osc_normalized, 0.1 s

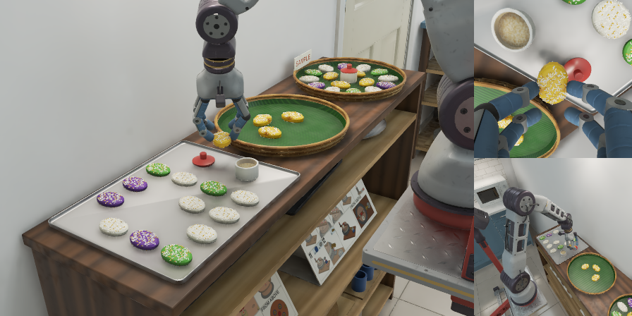R 745 89 80, 14 -17 -98, 80 60 1, 30, tips 18 -23 147, 18 24 146, -18 22 146, -18 -23 146. Camera 139 914 544, 50 -73 -46, -83 -56 -3

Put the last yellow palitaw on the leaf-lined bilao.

[-0.045, -0.141, 0.004, -0.001, 0.006, -0.097, 0.57, 0.000, 0.000, 0.000, 0.000, 0.000, 0.000, 0.000, 0.000, 0.000, 0.000, 0.000, 0.000]
